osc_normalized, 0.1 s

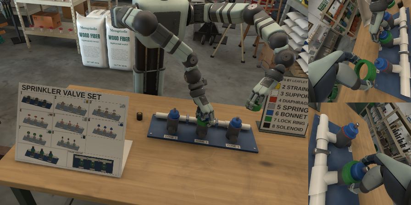R 555 28 90, 0 -2 -100, 96 27 0, 50, tips 8 8 104, 20 71 105, 5 69 105, -8 36 48. L 634 194 199, 1 0 -100, -36 93 -1, 54, tips 13 -6 105, 20 -73 105, 5 -72 105, -8 -35 51. Base. Camera 1172 -448 707, -76 29 -58, 33 94 4

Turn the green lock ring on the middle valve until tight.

[0.003, 0.000, 0.001, 0.002, -0.001, -0.189, 0.13, -0.003, -0.011, 0.003, -0.001, 0.011, 0.005, -0.005, 0.007, 0.004, 0.000, 0.000, 0.000, 0.000, 0.000, 0.000, 0.000, 0.000, 0.000, 0.02, 0.000, 0.000, 0.000, 0.000, 0.000, 0.000, 0.000, 0.000, 0.000, 0.000, 0.000, 0.000, 0.000, 0.000, 0.001]
